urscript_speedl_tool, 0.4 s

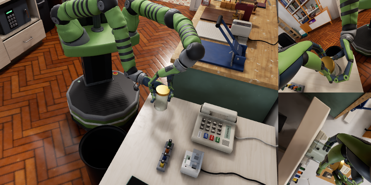R 138 805 830, 21 0 -98, 98 0 21, 72, tips 15 -3 145, 23 84 144, 6 85 145. L 150 748 842, 0 100 -1, 100 0 5, 73, tips 15 3 144, 23 -85 144, 5 -86 144. Camera 1621, 3 68 74, 100 -4 0

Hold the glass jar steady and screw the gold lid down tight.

speedl(in_tool([0.000, 0.001, 0.000, 0.00, 0.00, 0.00]), a=5) # right
rq_move(131) # right
set_thumb([0.000, 0.000, 0.000]) # right
set_index([0.000, 0.000, 0.000]) # right
set_middle([0.000, 0.000, 0.000]) # right
speedl(in_tool([0.004, 0.000, 0.001, 0.00, -0.01, -0.82]), a=5) # left
rq_move(57) # left
set_thumb([0.000, 0.030, -0.006]) # left
set_index([0.000, -0.023, 0.001]) # left
set_middle([0.000, -0.017, 0.000]) # left
